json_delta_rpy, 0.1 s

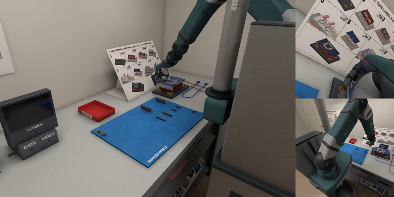R 234 575 99, 0 -1 -100, 31 95 -1, 2, tips 18 34 106, 19 57 108, 6 45 63. Base. Camera -624 25 478, 72 54 -43, 60 -80 2

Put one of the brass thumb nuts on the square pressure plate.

{"arm": {"position": {"x": 19.3, "y": 8.7, "z": -0.8}, "rotation": {"roll": 0.4, "pitch": 0.3, "yaw": -1.6}, "grip": 0.00}}
